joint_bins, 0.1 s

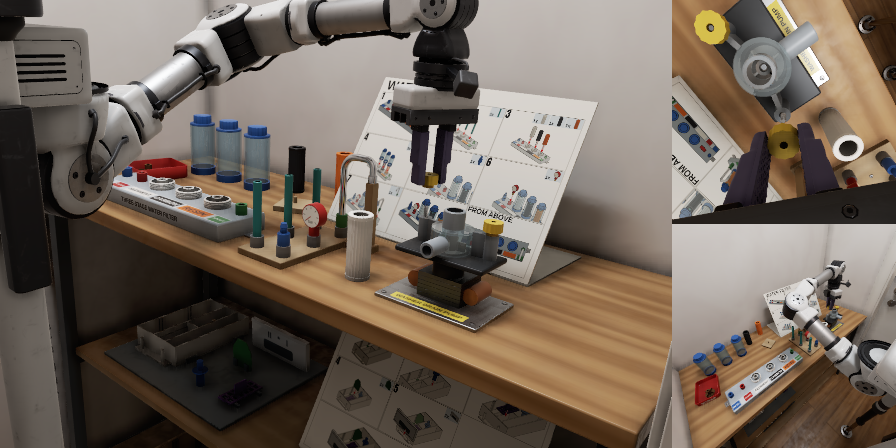R joints -13 115 79 96 63 97 -155, 610 -311 168, 0 1 -100, -92 38 0, 25. Torso joints 550. Base. Camera -127 -758 365, 73 61 -31, 65 -76 5

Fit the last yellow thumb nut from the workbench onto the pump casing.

128 128 130 129 128 125 119 31 128 128 128 128
